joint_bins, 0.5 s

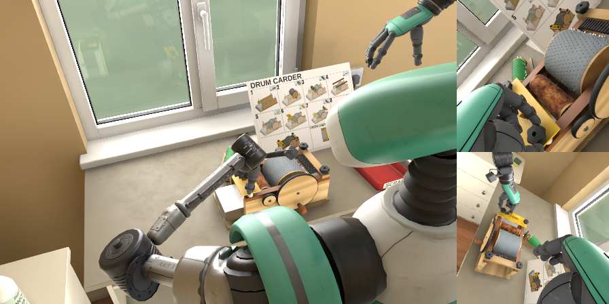R joints 91 53 -40 70 104 -113 -45, 477 -335 1280, -1 1 -100, 28 96 1, 96, tips 15 -12 123, 21 106 124, 4 106 125, -13 107 122, -28 104 102. L joints 59 42 -61 118 40 -82 51, 473 71 995, 0 1 -100, -97 26 0, 11, tips 9 -29 125, 20 -65 125, 7 -45 71, -10 -40 64, -21 -39 58. Torso joints 316. Base. Camera -216 330 1655, 77 -23 -59, -32 -95 -5

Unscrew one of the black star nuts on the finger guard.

128 128 128 128 128 128 128 255 128 128 128 128 128 128 128 128 128 128 128 128 128 128 128 128 128 128 128 128 128 128 46 129 138 130 125 117 130 128 128 128 128 128 128 128 128 128 128 128 128 128
